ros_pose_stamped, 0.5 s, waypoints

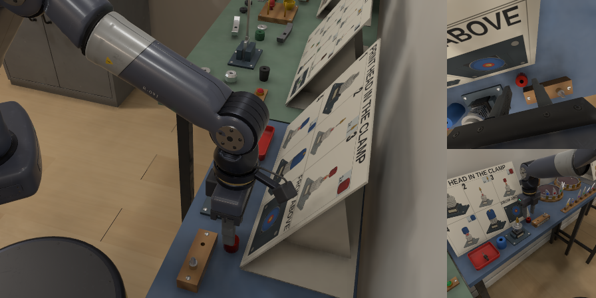R 459 -418 58, 0 -1 -100, -67 -74 1, 42. Camera 231 -827 638, 34 68 -65, 91 -42 3
pose: {position: {x: 0.4587, y: -0.4182, z: 0.0581}, orientation: {x: 0.933, y: -0.360, z: 0.002, w: 0.003}}
gripper: {position: 0.0417}

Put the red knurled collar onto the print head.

pose: {position: {x: 0.4582, y: -0.4182, z: 0.0156}, orientation: {x: 0.933, y: -0.360, z: 0.001, w: 0.003}}
